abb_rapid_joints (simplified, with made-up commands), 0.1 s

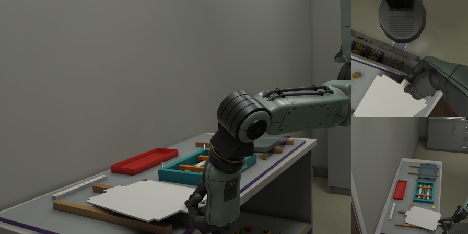R joints -44 -10 103 -28 -87 -98, 422 109 60, 73 -55 -41, -32 26 -91, 0, tips 19 47 148, 30 63 150, 8 64 148, -13 40 81. Torso joints 762. Base. Camera 271 879 370, 22 -96 -15, -97 -22 -6
MoveAbsJ [-43.6,-10.4,103.0,-28.1,-87.0,-98.4], v10, fine, tool0;
g_MoveTo 0.0;
Set_thumb [18.8,47.2,147.9];
Set_index [30.0,63.2,149.5];
Set_middle [7.5,64.5,148.3];
Set_ring [-13.0,39.7,81.0];
Set_torso [762.3];
Set_base [0.0,0.0,0.0];

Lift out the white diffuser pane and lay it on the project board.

MoveAbsJ [-41.2,-10.0,102.1,-24.2,-86.1,-100.5], v200, fine, tool0;
Set_thumb [27.7,95.8,118.3];
Set_index [24.6,37.9,136.1];
Set_middle [6.1,42.8,134.6];
Set_ring [-13.0,40.3,80.2];
Set_base [0.1,0.0,0.0];
